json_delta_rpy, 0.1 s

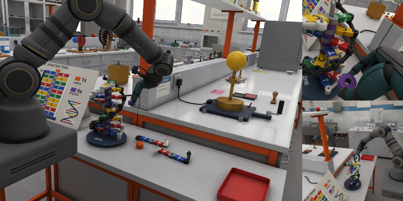R 457 -95 207, -26 34 -90, 79 61 1, 13, tips 12 21 104, 13 56 105, 6 37 53. Base. Camera -341 -646 487, 83 49 -27, 52 -85 7

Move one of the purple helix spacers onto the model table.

{"arm": {"position": {"x": -0.6, "y": -1.9, "z": -28.4}, "rotation": {"roll": 0.2, "pitch": 0.1, "yaw": 1.4}, "grip": 0.00}}
